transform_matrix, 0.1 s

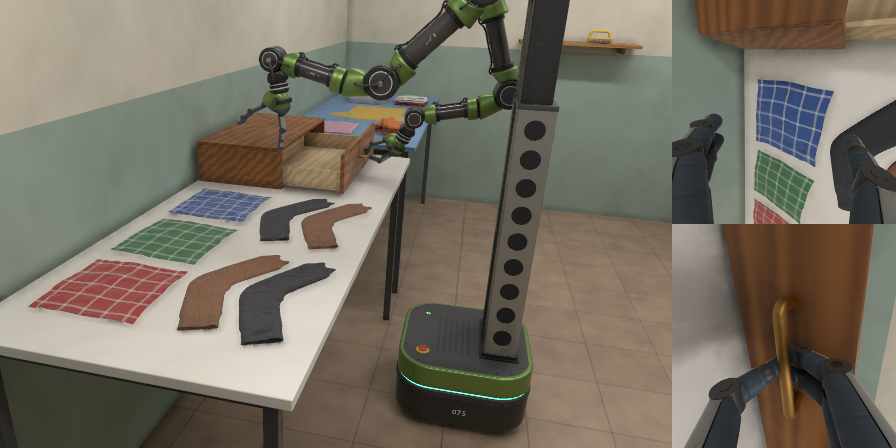R 451 -205 79, 91 0 -42, 42 0 91, 0, tips 0 -3 142, 12 1 144, -12 1 144. L 728 221 235, 48 0 -88, -88 0 -48, 126, tips 0 75 145, 12 -74 147, -12 -74 147. Base. Camera 95 1927 642, 20 -91 -37, -97 -23 3
right matrix: 0.002 0.424 0.906 0.451 1.000 0.001 -0.003 -0.205 -0.002 0.906 -0.424 0.079; gripper: 0.000; thumb: 0.000 -0.003 0.142; index: 0.012 0.001 0.144; middle: -0.012 0.001 0.144
left matrix: 0.000 -0.879 0.477 0.728 -1.000 0.000 -0.001 0.221 0.001 -0.477 -0.879 0.235; gripper: 0.126; thumb: 0.000 0.075 0.145; index: 0.012 -0.074 0.147; middle: -0.012 -0.074 0.147
base: 0.000 0.000 0.000

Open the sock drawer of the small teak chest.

right matrix: 0.002 0.423 0.906 0.441 1.000 0.001 -0.003 -0.206 -0.002 0.906 -0.423 0.082; thumb: 0.000 0.018 0.129; index: 0.012 -0.015 0.134; middle: -0.012 -0.015 0.134
left matrix: 0.000 -0.879 0.477 0.727 -1.000 -0.001 -0.001 0.221 0.001 -0.477 -0.879 0.235
